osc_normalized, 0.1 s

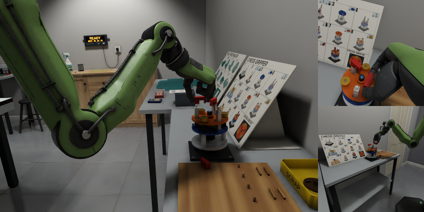R 526 -226 185, 26 27 -93, 73 -69 0, 17, tips 15 24 124, 16 68 125, 7 44 63, -10 42 56. Base. Camera 53 -676 352, 56 78 -27, 80 -59 -5

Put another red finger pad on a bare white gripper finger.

[0.028, 0.027, -0.008, 0.005, 0.005, 0.024, 0.97, 0.000, 0.000, 0.000, 0.000, 0.000, 0.000, 0.000, 0.000, 0.000, 0.000, 0.000, 0.000, 0.000, 0.000, 0.000]
